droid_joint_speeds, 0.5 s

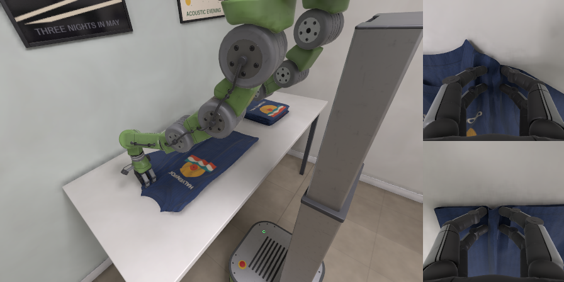R joints 11 26 17 37 151 95 -39, 582 -294 16, 1 0 -100, -100 1 -1, 20, tips 19 -19 146, 18 17 146, -18 18 146, -18 -18 146. L joints 12 28 16 35 152 94 -40, 585 307 16, 0 0 -100, 100 0 0, 24, tips 19 21 147, 18 -19 146, -18 -19 146, -18 20 146. Torso joints 823. Base. Camera -136 570 694, 57 -59 -57, -75 -65 -8

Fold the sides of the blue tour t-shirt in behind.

[0.00, -0.09, 0.06, 0.07, -0.02, 0.05, -0.02, 1.00, 0.000, 0.051, -0.028, 0.000, -0.065, -0.043, 0.000, -0.067, -0.042, 0.000, 0.066, -0.042, 0.01, -0.10, 0.07, 0.07, -0.02, 0.05, -0.03, 1.00, 0.000, -0.061, -0.031, 0.000, 0.075, -0.047, 0.000, 0.076, -0.048, 0.000, -0.077, -0.049, 0.000, 0.000, 0.000, 0.000]
